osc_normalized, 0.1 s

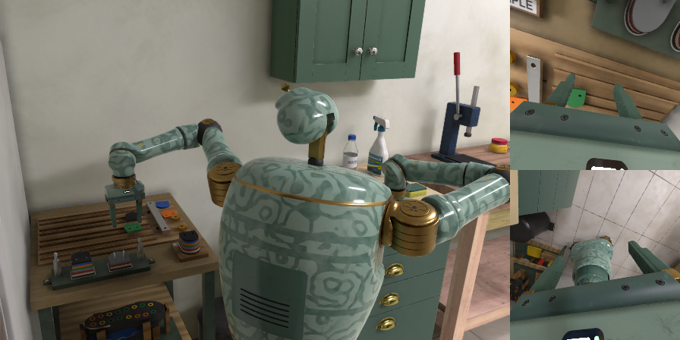R 432 -129 936, 0 0 -100, 0 -100 0, 110. L 52 592 945, -2 0 -100, -86 52 1, 67. Base. Camera -859 -369 1564, 83 46 -33, 49 -87 2

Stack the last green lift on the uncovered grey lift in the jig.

[0.000, 0.000, 0.000, 0.000, 0.000, 0.000, -1.00, 0.110, 0.071, -0.036, 0.001, 0.000, 0.017, -0.25, 0.000, 0.000, 0.000]
